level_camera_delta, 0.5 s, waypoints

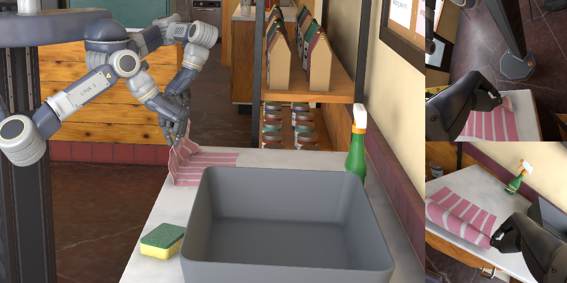R -92 468 1538, 0 99 14, 100 1 -6, 0, tips 15 40 125, 16 53 126, 6 45 63, -11 43 56, -22 42 51. L -76 463 1806, 26 96 10, 89 -28 35, 0, tips 15 -40 125, 17 -53 126, 6 -45 63, -10 -43 56, -22 -42 51. Camera 585, 0 29 96, 100 -2 0

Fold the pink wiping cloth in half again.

R500500500500500501500t502522491i504479491m500500500r500500500l501500500 L499500500500500500500t502479492i503521491m500500501r500500500l501501500
